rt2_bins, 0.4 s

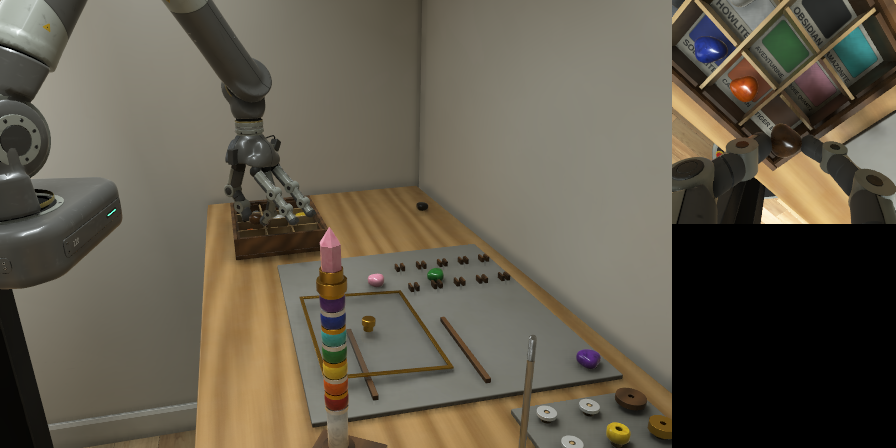R 343 398 93, -2 -4 -100, 86 -51 0, 27, tips 0 -24 175, 30 126 155, 0 26 180, -30 126 155. Base. Camera 555 -752 486, -3 94 -35, 100 2 -3

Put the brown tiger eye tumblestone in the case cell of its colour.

0 123 132 107 128 128 124 236 128 128 128 128 128 128 128 128 128 128 128 128 128 128 128
